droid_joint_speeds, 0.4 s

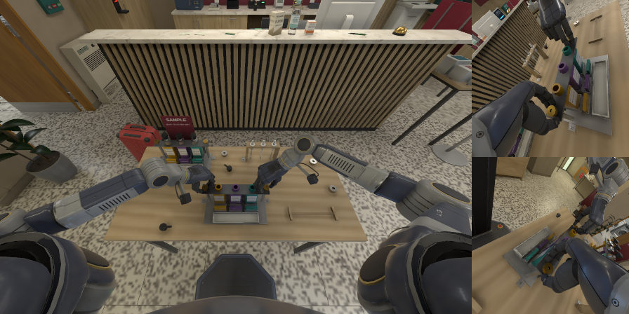R joints 52 68 -98 91 103 -69 -73, 404 -124 144, 0 0 -100, -28 96 0, 26, tips 15 26 124, 24 67 126, 6 67 125, -10 39 64, -22 39 59. L joints 67 65 -108 113 59 -48 1, 403 126 143, 0 0 -100, -63 78 0, 25, tips 15 -26 125, 23 -67 125, 7 -67 125, -10 -41 65, -22 -40 58. Torso joints 651. Base. Head 0 52. Camera 108 0 725, 61 0 -79, 0 -100 0

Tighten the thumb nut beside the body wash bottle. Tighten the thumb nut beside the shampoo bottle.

[-0.77, 0.17, 0.07, -0.65, 0.21, -0.96, -1.51, 0.74, 0.000, 0.000, 0.000, 0.000, 0.000, 0.000, 0.000, 0.000, 0.000, 0.000, 0.002, 0.002, 0.000, 0.000, 0.000, -0.11, -0.97, 0.07, 0.31, -1.93, -1.35, 2.03, 0.74, 0.000, 0.000, 0.000, 0.000, 0.000, 0.000, 0.000, 0.000, 0.000, 0.000, 0.000, 0.000, 0.002, 0.003, 0.002, -0.004, 0.000, 0.000, 0.000, 0.00, 0.00]
